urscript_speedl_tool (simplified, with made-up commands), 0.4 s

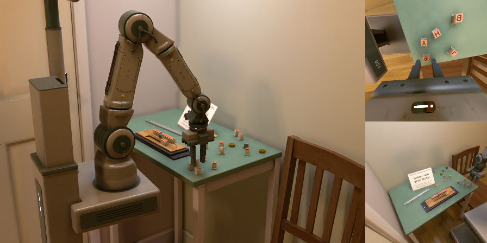R 53 784 1740, 0 100 1, 87 0 49, 28. Base. Camera 843, 0 34 94, 100 0 0

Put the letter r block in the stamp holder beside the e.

speedl(in_tool([-0.004, 0.000, 0.014, 0.00, 0.00, 0.00]), a=5)
rq_move(190)
set_base([0.000, 0.000, 0.000])
